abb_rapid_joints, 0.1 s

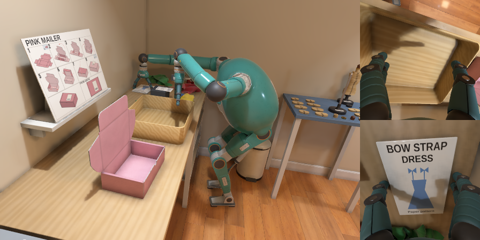R joints 109 49 -63 46 82 -93 36, 692 -269 14, 0 -1 -100, 96 -27 1, 126, tips 0 -76 145, 12 74 147, -12 74 147. L joints 96 88 -35 118 104 -115 -32, 428 314 164, 0 12 -99, -1 99 12, 126, tips 0 75 145, 12 -74 147, -12 -74 147. Torso joints 331. Base. Camera 457 1538 635, -4 -90 -44, -100 1 7
T_ROB_R: MoveAbsJ [108.9,48.8,-62.7,45.6,81.6,-93.4,36.1], vmax, fine, tool0;
T_ROB_R: g_MoveTo 126.1;
T_ROB_R: Set_thumb [0.0,-75.7,145.1];
T_ROB_R: Set_index [11.5,74.0,146.5];
T_ROB_R: Set_middle [-11.5,73.6,146.9];
T_ROB_L: MoveAbsJ [95.9,87.8,-34.9,118.4,104.4,-115.3,-31.5], vmax, fine, tool0;
T_ROB_L: g_MoveTo 126.1;
T_ROB_L: Set_thumb [0.0,75.4,145.4];
T_ROB_L: Set_index [11.5,-74.3,146.9];
T_ROB_L: Set_middle [-11.5,-74.3,146.9];
Set_torso [330.8];
Set_base [0.0,0.0,0.0];

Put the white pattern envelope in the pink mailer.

T_ROB_R: MoveAbsJ [108.9,48.7,-62.7,45.5,81.6,-93.4,35.9], vmax, fine, tool0;
T_ROB_R: g_MoveTo 122.1;
T_ROB_R: Set_thumb [0.0,-70.3,145.1];
T_ROB_R: Set_index [11.5,69.6,146.5];
T_ROB_R: Set_middle [-11.5,69.8,146.0];
T_ROB_L: Set_thumb [0.0,74.8,145.5];
T_ROB_L: Set_index [11.5,-74.2,147.2];
T_ROB_L: Set_middle [-11.5,-74.1,147.2];
Set_base [-0.1,0.3,0.0];
